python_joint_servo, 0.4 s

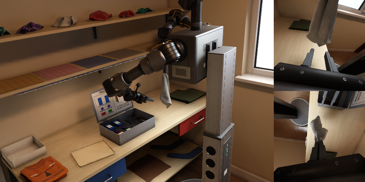R joints 109 21 -110 134 -69 4 95, 381 -154 1158, 0 0 -100, 96 27 0, 2. L joints 57 28 -97 87 -28 27 36, 415 -5 981, -28 -86 -43, -95 32 -1, 34. Torso joints 932. Base. Camera -682 1386 1746, 62 -70 -36, -77 -64 -7
right.servo_j([1.899, 0.370, -1.916, 2.339, -1.205, 0.072, 1.659])
right.gripper.move(0.002)
left.servo_j([1.001, 0.486, -1.688, 1.516, -0.490, 0.469, 0.628])
left.gripper.move(0.034)
torso.move(0.932)
base.move(0.000, 0.000, 0.000)

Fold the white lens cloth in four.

right.servo_j([1.900, 0.364, -1.921, 2.331, -1.202, 0.071, 1.349])
right.gripper.move(0.003)
left.servo_j([0.993, 0.480, -1.683, 1.525, -0.486, 0.459, 0.634])
torso.move(0.933)
